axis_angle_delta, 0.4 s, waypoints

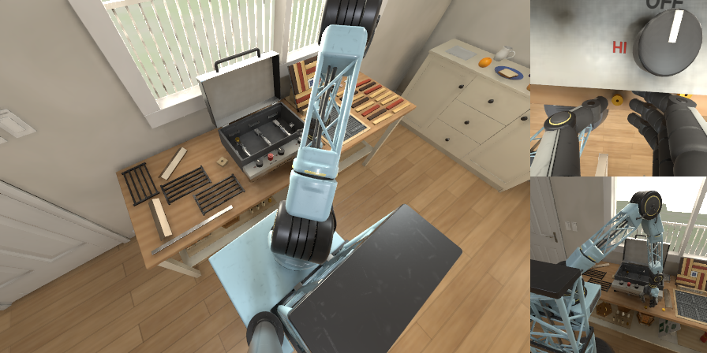R 397 -427 64, 1 3 -100, -5 -100 -3, 36, tips 0 -31 176, 30 29 178, 0 29 178, -30 28 178. Base. Camera -5 162 956, 42 -32 -85, -60 -80 0

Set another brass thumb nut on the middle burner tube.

position: -0.2 0.4 -4.5; rotation: -0.75 -0.62 0.23 0.1; gripper: 3.5; thumb: 0.0 0.1 0.0; index: 0.0 0.0 0.0; middle: 0.0 0.0 0.0; ring: 0.0 0.0 0.0
base: 0.0 0.0 0.0
